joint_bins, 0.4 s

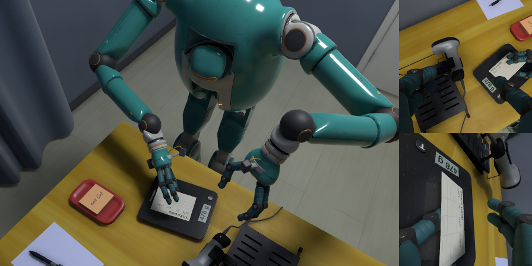R joints 53 30 -67 97 16 -28 62, 483 109 60, 49 73 -47, 57 14 81, 57, tips 0 -35 147, 12 39 149, -12 40 149. L joints 43 77 -17 119 -105 74 -74, 498 291 259, 51 -23 -83, -49 -87 -6, 81, tips 0 50 145, 12 -48 147, -12 -49 147. Torso joints 471. Camera 875 361 963, -56 -27 -78, -51 85 7

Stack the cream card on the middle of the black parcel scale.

128 128 128 128 128 128 128 208 128 113 124 128 129 127 128 129 127 128 128 128 128 128 128 128 165 128 128 128 128 128 128 128 128 128 128
